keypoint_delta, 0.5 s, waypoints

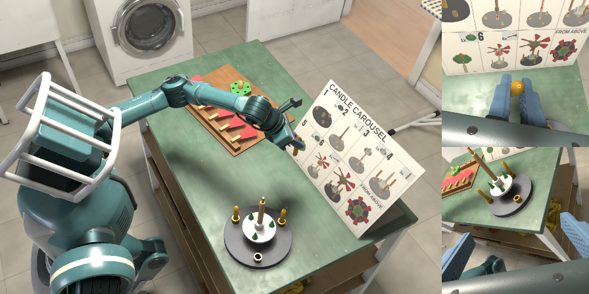R 13 965 296, 37 50 78, 76 31 -57, 110. L 224 931 783, 63 77 12, 18 1 -98, 13. Base. Camera 1180, 0 77 64, 100 0 0

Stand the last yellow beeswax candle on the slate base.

R500500500 L470503366498501489508501465
